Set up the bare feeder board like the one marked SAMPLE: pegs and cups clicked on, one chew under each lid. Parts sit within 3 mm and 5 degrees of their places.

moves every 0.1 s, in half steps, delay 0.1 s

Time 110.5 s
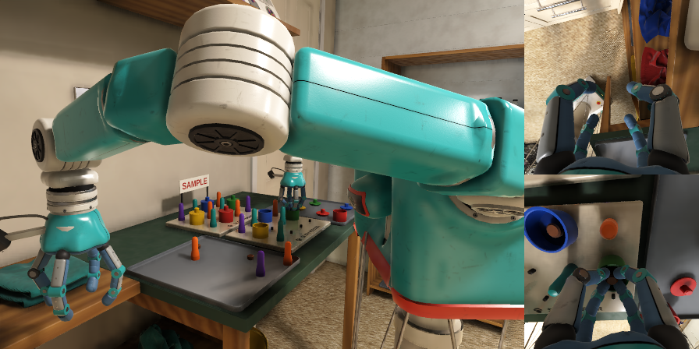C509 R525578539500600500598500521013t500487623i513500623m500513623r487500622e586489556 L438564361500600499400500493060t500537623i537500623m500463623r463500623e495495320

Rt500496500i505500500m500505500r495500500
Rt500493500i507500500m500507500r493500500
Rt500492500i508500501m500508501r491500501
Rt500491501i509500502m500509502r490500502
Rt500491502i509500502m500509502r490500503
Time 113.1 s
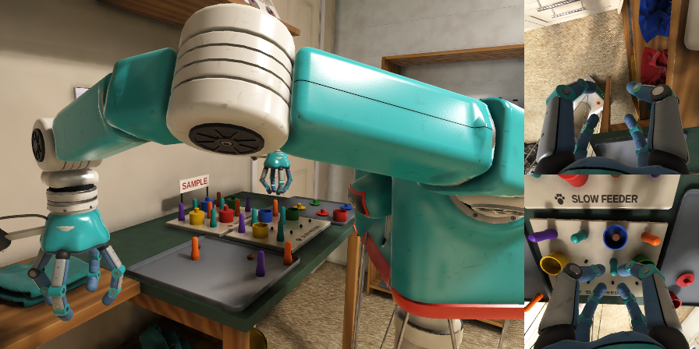C509 R507560522500600499595500530029t500478622i520500621m500520622r480500622e569493558 L438564361500600499400500493060t500537623i537500623m500463623r463500623e495495320

R425502430500488500500t500501500i498500500m500498500r502500500e392526484
R426510429500488500500t500505498i493500497m500493497r507500497
R428516430500488500500t500500501i501500501m500501501r499500501
R429518432501488502500t500499501
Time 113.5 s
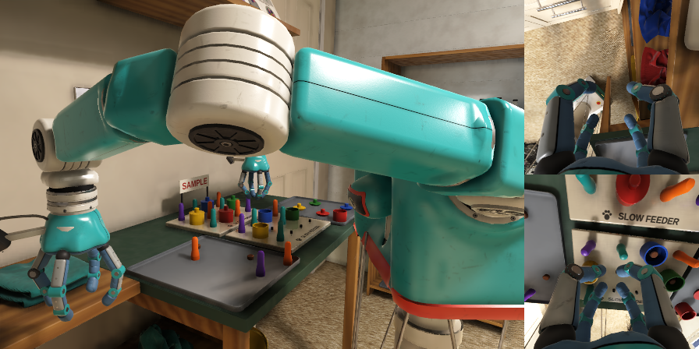C509 R493561509501600500593500538022t500482622i517500621m500517621r484500621e551498555 L438564361500600499400500493060t500537623i537500623m500463623r463500623e495495320

R429522432501490502500
R429524432498490501500r497500501
R430528433498488501500
R430530433500488503500
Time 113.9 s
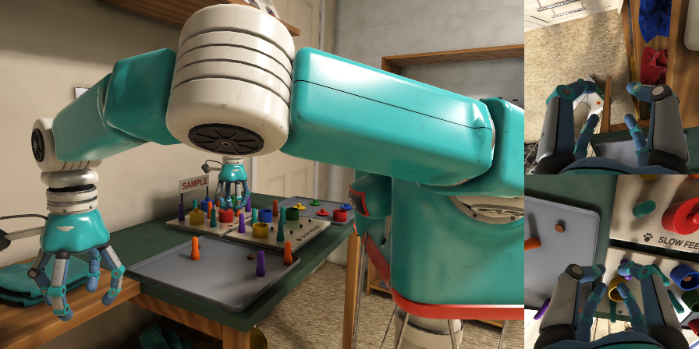C509 R475568493501600499589500546028t500479623i521500623m500521623r480500623e527506542 L437564361500600499400500493060t500537623i537500623m500463623r463500623e495495320

R430534433501488502500
R435532439500490500500
R446530449500490500500
R459524461500490503500
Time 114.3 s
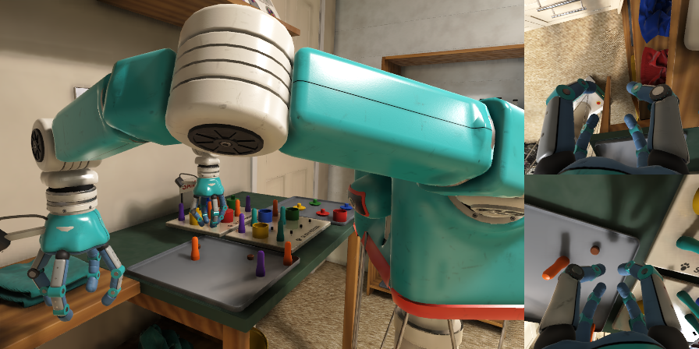C509 R461575480501600500585499553028t500479623i521500623m500521623r479500623e513513528 L437564361500600499400500493060t500537623i537500623m500463623r463500623e495495320

R472520474500492503500
R484514485500494503500
R495508494
hold
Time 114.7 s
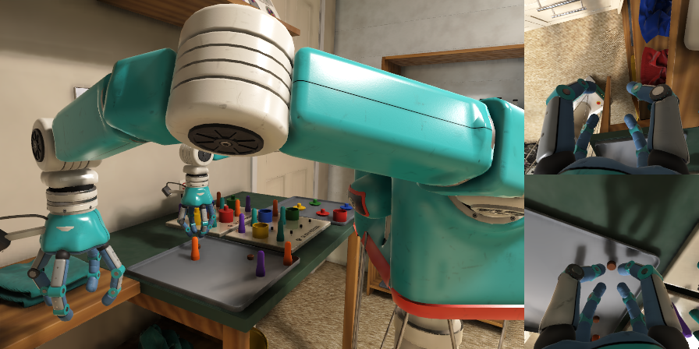C509 R456579476500600500582500557028t500479623i521500623m500521623r479500623e510515524 L437564361500600499400500493060t500537623i537500623m500463623r463500623e495495320

R503498500500500500500
hold
hold
R503508500
R503520500
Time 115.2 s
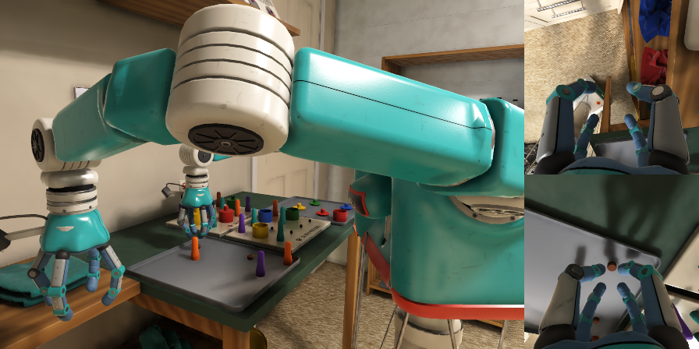C509 R456579476500600500582500557028t500479623i521500623m500521623r479500623e510515524 L438564361500600499400500493060t500537623i537500623m500463623r463500623e495495320

R501532502
R501538502
R503532500
R502520499
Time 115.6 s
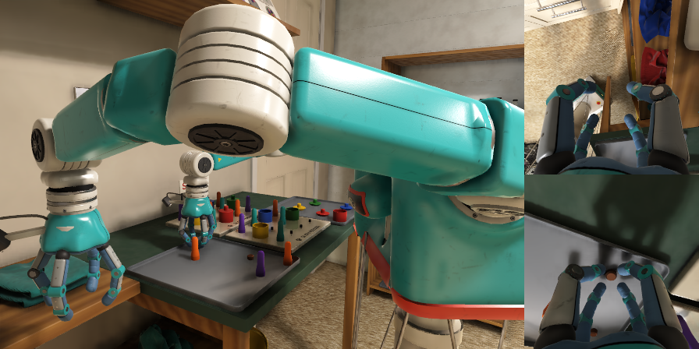C509 R457587476500600500582500557028t500479623i521500623m500521623r479500623e510519523 L438564361500600499400500493060t500537623i537500623m500463623r463500623e495495320

hold
hold
Rt500505500i495500500m500495500r505500500
hold
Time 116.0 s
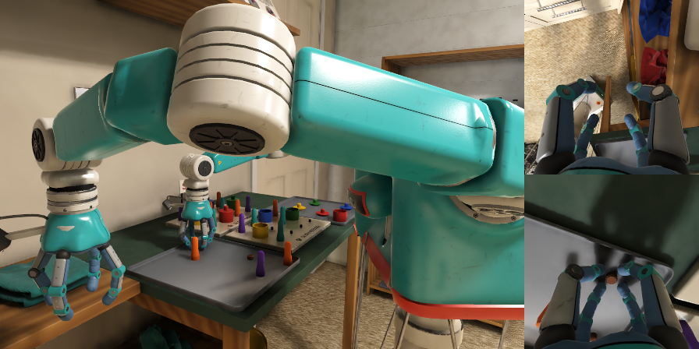C509 R457588476500600500582500557027t500480623i520500623m500520623r480500623e510520523 L438564361500600499400500493060t500537623i537500623m500463623r463500623e495495320

R503504500t500505500i495500500
Rt500505500i495500500m500495500r505500500
Rt500505500i495500500m500495500r505500500
Rt500505500i495500500r505500500
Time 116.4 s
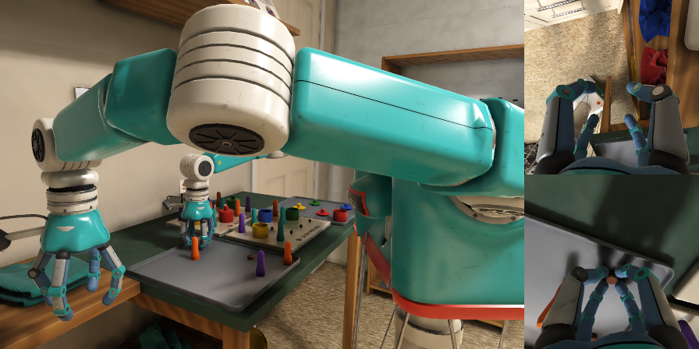C509 R457588476499600500582501557015t500486623i515500623m500515623r485500623e510520523 L438564361500600499400500493060t500537623i537500623m500463623r463500623e495495320

Rt500501500i497500500m500501500r505500500
Rt500504498i495500497m500495497r505500497
Rt500507495i489500494m500489494r510500494
Rt500511493i485500491m500484491r514500491
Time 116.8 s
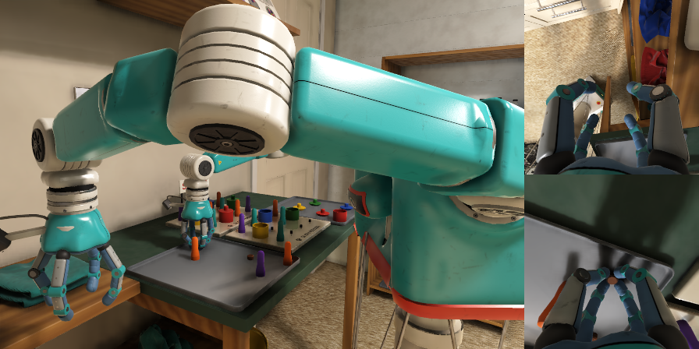C509 R457588476499600500582501557013t500488623i513500623m500514623r487500623e510520523 L438564361500600499400500493060t500537623i537500623m500463623r463500623e495495320

Rt500510494m500485492
Rt500509496m500486493r513500493
Ri487500493
hold
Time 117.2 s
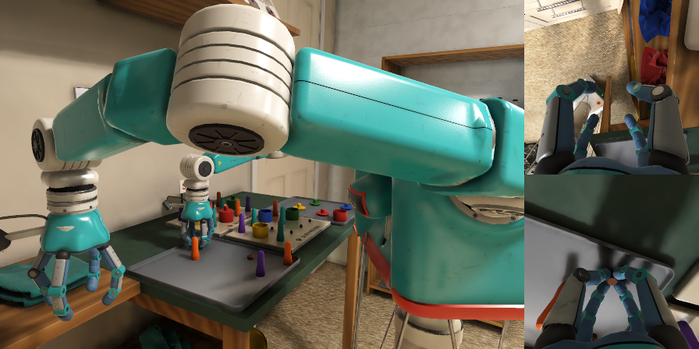C509 R457588476499600500582501557011t500489622i512500622m500513622r488500622e510520523 L438564361500600499400500493060t500537623i537500623m500463623r463500623e495495320

hold
R503484500
R508468504500502497500
R530456514
R559456523500504500500e531462549
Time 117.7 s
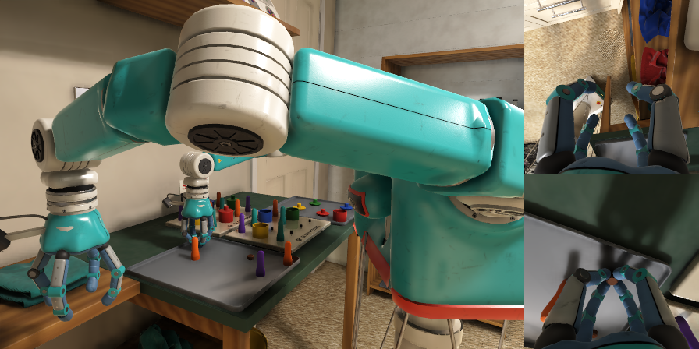C509 R457585476500600500582500557011t500489623i512500622m500513622r488500622e510519523 L437565361500600499400500493060t500537623i537500623m500463623r463500623e495495320

R576458530500506500500e542460559
R582462532500506500500e548472559
R584466534500506500500e555476558
R585468535500508497500
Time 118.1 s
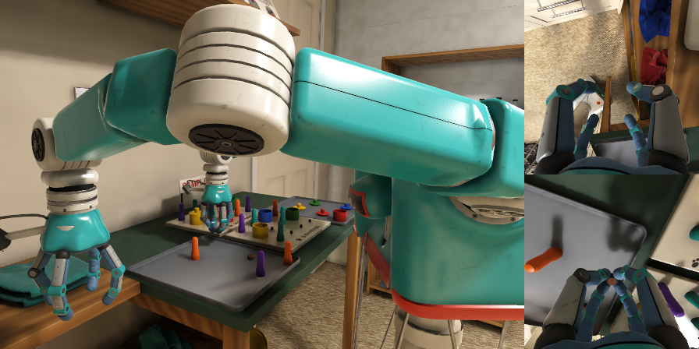C509 R474577483500600500585500553011t500489623i512500622m500513622r488500622e522510538 L438565361500600499400500493060t500537623i537500623m500463623r463500623e495495320

R585468535499508498500
R588480536500506497500
R574486532502506499500
R563496525500506500500
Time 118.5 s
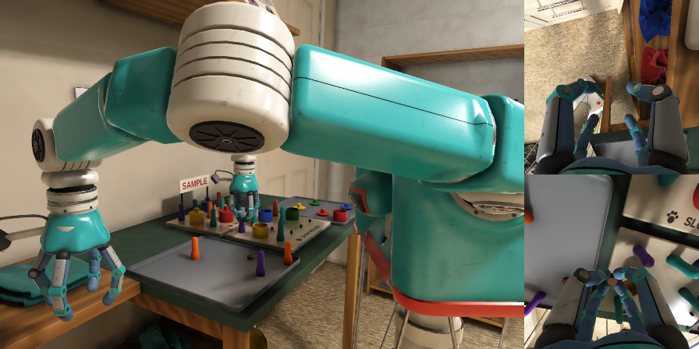C509 R489571489500600500587500549011t500489623i512500622m500513622r488500622e532506546 L438565361500600499400500493060t500537623i537500623m500463623r463500623e495494320

R543508516500506500500
R523516509
R508514504499502498500
R503506500
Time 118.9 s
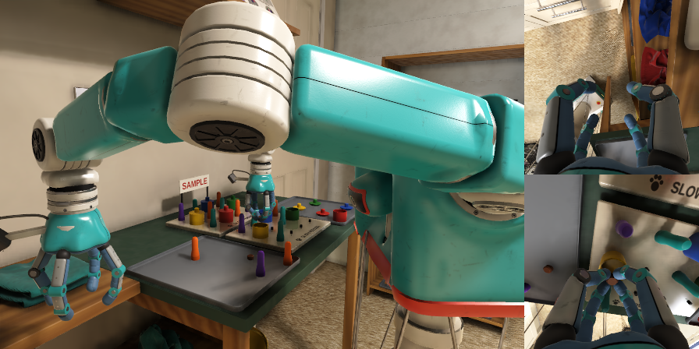C509 R499574493501600500589499546011t500489623i512500622m500513622r488500622e540505551 L438564361500600499400500493060t500537623i537500623m500463623r463500623e495494320

hold
hold
hold
R501506502501500502500
R501514502
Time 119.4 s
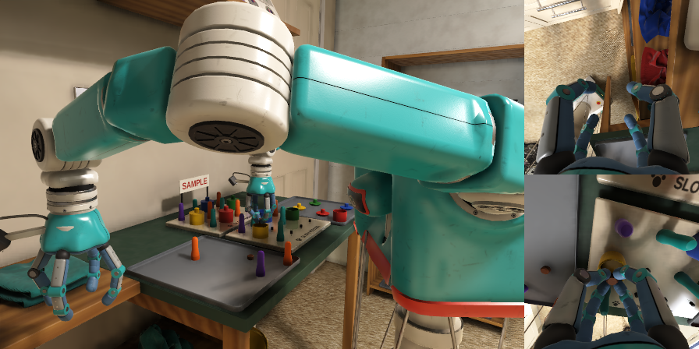C509 R499574493501600499589500545011t500489623i512500622m500513622r488500622e540506551 L438564361500600499400500493060t500537623i537500623m500463623r463500623e495494320

R502518499501500502500
R500516500
R503510500
R503502500
